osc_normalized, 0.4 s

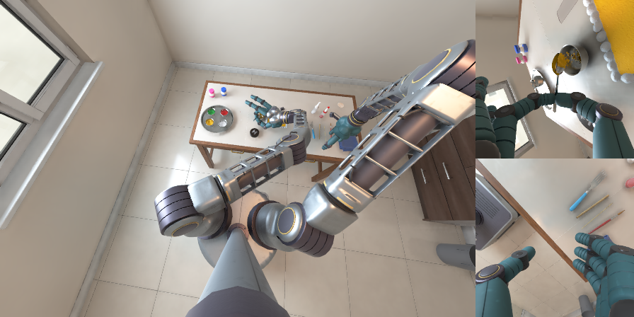R 600 -542 927, 0 0 -100, 77 -64 0, 96, tips 0 -63 232, 37 60 234, 0 61 235, -37 60 235. L 784 -32 831, 29 78 -56, -37 -45 -81, 0, tips 0 15 208, 37 -154 214, 0 -9 210, -37 -155 214. Camera 33 2 1871, 35 5 -93, 14 -99 0

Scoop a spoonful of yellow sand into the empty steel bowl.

[0.000, 0.000, 0.000, 0.000, 0.000, 0.000, 0.05, 0.000, 0.000, 0.000, 0.000, 0.000, 0.000, 0.000, 0.000, 0.000, 0.000, 0.000, 0.000, 0.014, 0.010, 0.030, 0.405, 0.011, -0.139, 1.00, 0.000, 0.000, 0.000, 0.000, 0.000, 0.000, 0.000, 0.000, 0.000, 0.000, 0.000, 0.000]
